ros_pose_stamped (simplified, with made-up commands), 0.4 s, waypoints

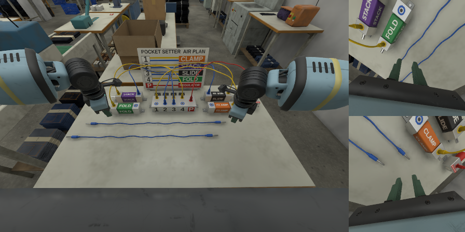R 493 -268 919, 16 -22 -96, 82 -52 25, 28. L 523 297 925, 15 12 -98, -90 -40 -19, 28. Base. Head 0 52. Camera 177 0 1332, 61 0 -79, 0 -100 0
right_pose: {position: {x: 0.4931, y: -0.2676, z: 0.9193}, orientation: {x: 0.871, y: 0.472, z: 0.020, w: 0.135}}
right_gripper: {position: 0.0280}
left_pose: {position: {x: 0.5232, y: 0.2971, z: 0.9251}, orientation: {x: -0.837, y: 0.538, z: -0.033, w: 0.092}}
left_gripper: {position: 0.0284}
base: {forward: 0.0000, left: 0.0000, turn_left: 0.000}
head: {pan: -0.001, tilt: 0.909}

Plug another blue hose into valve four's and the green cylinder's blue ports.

right_pose: {position: {x: 0.4713, y: -0.2114, z: 0.9041}, orientation: {x: 0.766, y: 0.581, z: -0.156, w: 0.226}}
left_pose: {position: {x: 0.4796, y: 0.4006, z: 0.9100}, orientation: {x: -0.744, y: 0.614, z: 0.158, w: 0.212}}
base: {forward: -0.0001, left: 0.0000, turn_left: 0.000}
